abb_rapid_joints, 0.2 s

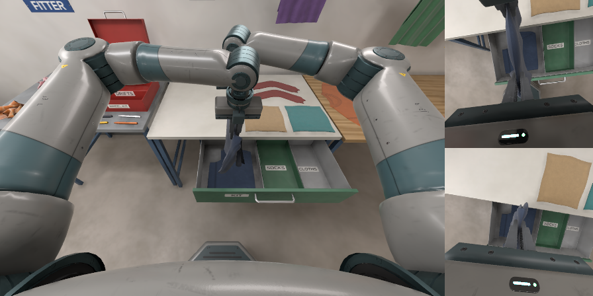R joints 94 19 -88 89 84 -90 70, 676 -45 434, 18 0 -98, 1 -100 0, 8. L joints 96 11 -88 112 86 -93 100, 513 -46 434, 17 0 -98, 1 -100 0, 8. Torso joints 742. Base. Head 0 51. Camera 128 -3 842, 62 0 -78, 0 -100 0
T_ROB_R: MoveAbsJ [93.9,18.9,-88.0,89.2,84.0,-90.0,69.5], vmax, fine, tool0;
T_ROB_R: g_MoveTo 7.9;
T_ROB_L: MoveAbsJ [95.7,11.5,-88.2,111.6,86.4,-92.5,100.4], vmax, fine, tool0;
T_ROB_L: g_MoveTo 8.4;
Set_torso [742.4];
Set_base [0.0,0.0,0.0];
Set_head [0.1,51.5];

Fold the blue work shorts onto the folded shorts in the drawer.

T_ROB_R: MoveAbsJ [94.0,19.1,-88.0,89.6,84.0,-90.1,69.7], vmax, fine, tool0;
T_ROB_R: g_MoveTo 4.4;
T_ROB_L: MoveAbsJ [95.8,11.4,-88.1,111.8,86.5,-92.6,100.6], vmax, fine, tool0;
T_ROB_L: g_MoveTo 5.8;
Set_base [0.6,0.3,0.0];
